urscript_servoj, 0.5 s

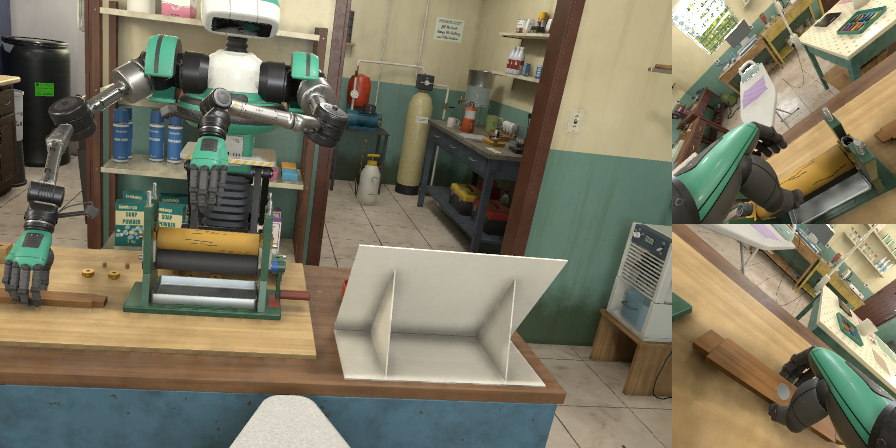R joints 51 43 -67 57 57 -35 19, 612 -353 27, 1 -1 -100, 100 1 1, 36, tips 15 20 124, 21 71 125, 4 71 125, -13 71 122, -28 67 109. L joints 75 13 -73 79 40 -82 62, 578 -29 258, 0 0 -100, -100 -1 0, 64, tips 15 -7 125, 21 -86 126, 4 -87 125, -12 -88 122, -28 -89 109. Torso joints 427. Base. Camera 1789 88 630, -94 14 -31, 11 99 12
servoj([0.8983, 0.7531, -1.1677, 0.9936, 0.9923, -0.6072, 0.3284]) # right
rq_move(160) # right
set_thumb([0.015, 0.020, 0.124]) # right
set_index([0.021, 0.071, 0.125]) # right
set_middle([0.004, 0.071, 0.125]) # right
set_ring([-0.013, 0.071, 0.122]) # right
set_little([-0.028, 0.067, 0.109]) # right
servoj([1.3076, 0.2243, -1.2681, 1.3713, 0.6935, -1.4323, 1.0735]) # left
rq_move(84) # left
set_thumb([0.015, -0.007, 0.125]) # left
set_index([0.021, -0.086, 0.126]) # left
set_middle([0.004, -0.087, 0.125]) # left
set_ring([-0.012, -0.088, 0.122]) # left
set_little([-0.028, -0.089, 0.109]) # left
set_torso([0.427])
set_base([0.000, 0.000, 0.0000])

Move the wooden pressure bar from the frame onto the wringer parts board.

servoj([0.9007, 0.7463, -1.1703, 0.9846, 0.9882, -0.6123, 0.3270]) # right
rq_move(118) # right
set_thumb([0.015, 0.011, 0.124]) # right
set_index([0.021, 0.082, 0.125]) # right
set_middle([0.004, 0.081, 0.125]) # right
set_ring([-0.013, 0.080, 0.122]) # right
set_little([-0.027, 0.078, 0.109]) # right
servoj([1.3075, 0.2224, -1.2679, 1.3679, 0.6925, -1.4297, 1.0730]) # left
set_index([0.021, -0.087, 0.125]) # left
set_ring([-0.012, -0.087, 0.122]) # left
set_little([-0.027, -0.090, 0.109]) # left
set_base([0.000, 0.000, 0.0001])
